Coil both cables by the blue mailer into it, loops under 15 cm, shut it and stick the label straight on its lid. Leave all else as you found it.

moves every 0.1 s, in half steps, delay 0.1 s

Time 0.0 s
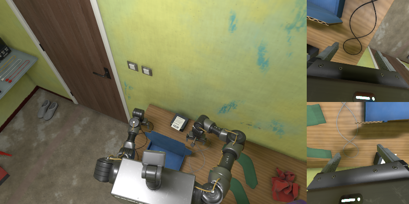C558 R562898405500600500403500525110e606807370 L459913446500600500403500526110e441868371

hold
L501498502
L500496508504506501500
L501492518509516504500
L503486530517530508500
L506480542524542512500
L509474554529554514500
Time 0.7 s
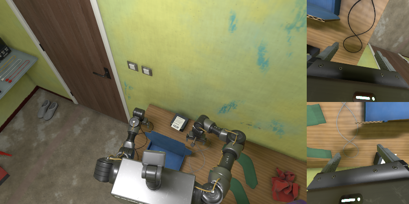C558 R562898405500600500403500525110e606807370 L460912449498600505406496535110e440867372

L517468560535568519500
L527464563538582524500
L539464557539592528500e453492516
L552462551539604534500e451490516
L566462539541616540500e445486520
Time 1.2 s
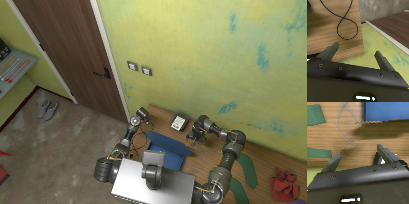C558 R562898405500600500403500525110e606807370 L465905463493593536443467575110e431865377

L576462526543628548500e435478527
L584458511545642556500e426468534
L585448498547648563500e423456543
L575438485549652567500e419442552
L558434471552650570500e416428556
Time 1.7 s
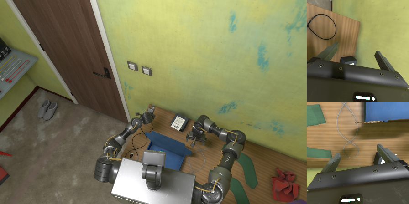C558 R562898405500600500403500525110e606807370 L483894469515575564549438561110e416859384

L535432456553648574500e414416556
L511436443553644576500e416406554
L485446434549638577500e416398547
L457458425547634576500e417394538
L434470417542628573500e420392527
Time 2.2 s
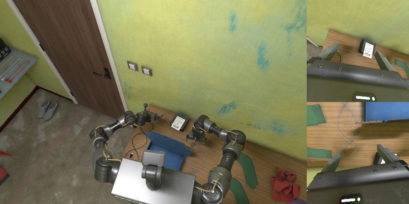C558 R562898405500600500403500525110e606808370 L489880458547568556583487446110e396839397

L410480412535622571500e421396516
L392488408528614567500e427398507
L378494408520606561500e430406495
L371494408512600555500e434410488
L372494410504588549500e441424482
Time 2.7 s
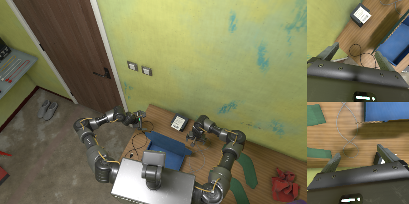C558 R562898405500600500403500525110e606808370 L468876437546584529495535407110e377815400

L375492413500580542500e450436477
L385492419495570535500e455444475
L395490426494562529500e459450474
L411490436492550523500e469460478
L428488446491540519500e474472481
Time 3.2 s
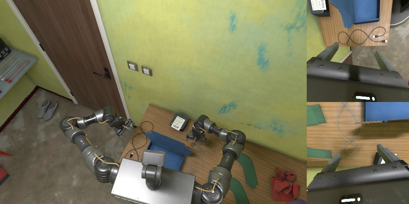C558 R562898405500600500403500525110e606807370 L439874417527596506431524432110e364800394

L446490457491530513500e481478485
L462492469494520508500
L479496483497512505500
hold
hold
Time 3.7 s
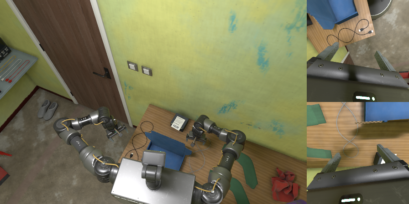C558 R562898405500600500403500525110e606807370 L427872408518598496415513449110e359795390

hold
hold
R507496496500488500500e506484500
R515490494500472500490e516468497
R528482490502446501500e527460492
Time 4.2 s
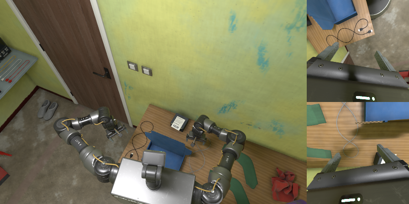C558 R562898405500600500403500523110e606807370 L427872408517598496415513450110e360795390

R539476484502426501482e537462483
R549472482502410501500e547460474
R553468482501402502492e546456472
R553470481501400502500
R551468481502400501493
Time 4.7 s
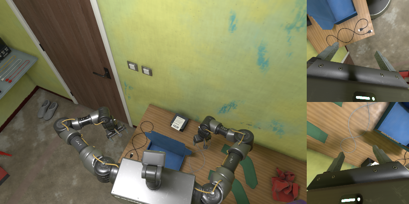C558 R571892401499600501407499464084e614797366 L427872408517598496415513450110e360795390

R544472479502400501500
R538474479504400501496
R527480480504398501500e526466476
R519482480506400500495
R517484479506400500500
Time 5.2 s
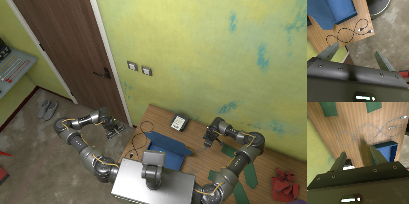C558 R581886397496600502464501407073e624789359 L427872408517598496415513450110e360795390

R515484479506400500495
R515482479506398500500
R515482479508400500495e522474475
R517484479508400500500e518476476
R515482479508400500495e518474476
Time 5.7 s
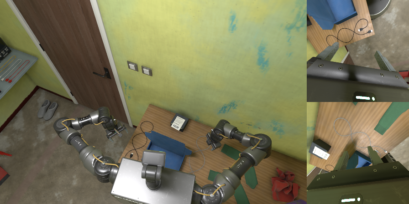C558 R585882392494600504545506411058e629783353 L427872408517598496415513449110e360795390

R514484477506400500500e516480477
R514482477506398500496e516478477 L500498500498500501496e501488504
R512484478508398500500e516480477 L499498498e501486504
R507486475508400500497e514482477 L500494500500500500488e503484503
R502488472510400499500e513486480 L502492499e498488501
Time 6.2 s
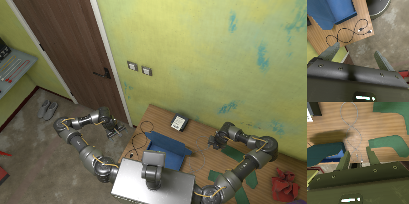C558 R588878387491600504596510474049e633778347 L427872408517598495415512449106e360794391

R495490470512400499497e511488480 L500488500500500500488e498488499
R494490471514400498500e511488480 L499486498e501486502
R492492471514400498497e514498477 L498486501500500500488e501482502
R491494469514400498500 L500486500e501484502
R491492469514400498497 L500486500500500500488e501484502
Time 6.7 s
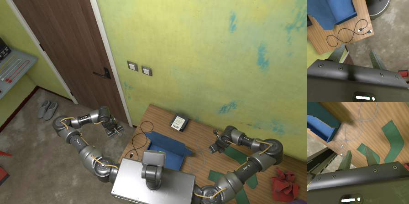C558 R588875380489599505584507554040e636775342 L427869408517598495415512449069e360790391

R493492469514400498500 L502486499e501480502
R491492469512400499497 L500486500500500500487e500484500
R491492469512402499500 L500486500e499486498
R489490470512400499497e516514475 L500486500500500500488e502484501
R491492469514404498500 L500486500e499482502
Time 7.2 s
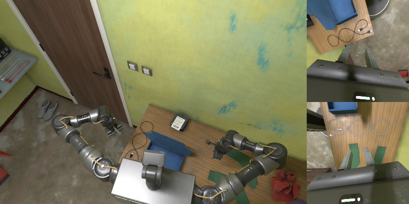C558 R586874373486599506517497598034e638774337 L427866408517598496415512449044e360786391

R494494471512412499500 L502486499e499484502
R495496476510430499500 L502490499e498488501
R496496485506452500500 L500494500
R496498493502476499500 L498498501
L498498501500500500497
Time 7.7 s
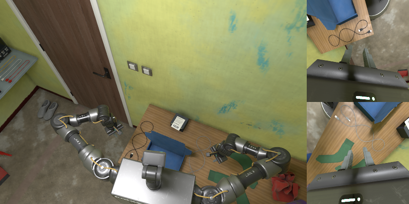C558 R584872366483598505454488588031e641777333 L427863408517598496415512449032e360783391

hold
R500500500500500500500
hold
hold
hold
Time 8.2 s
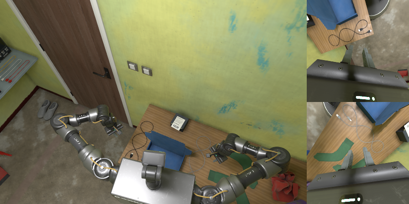C558 R584872366483599504451488586031e641777333 L427863408517598496415512449029e360783391

hold
B500500498
B500500491
B500500481
R504500499 B500500470
